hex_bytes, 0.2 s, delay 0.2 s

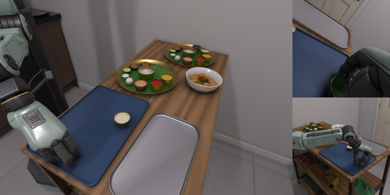R -229 426 248, 0 100 0, 78 0 -63, 49, tips 20 21 148, 31 89 150, 8 89 150, -13 48 77. Base. Camera 456, 2 65 76, 100 -4 0

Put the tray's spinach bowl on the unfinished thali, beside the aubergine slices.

8BE7DE6EB800800800B418008008008008008008008008008008007F4800800800
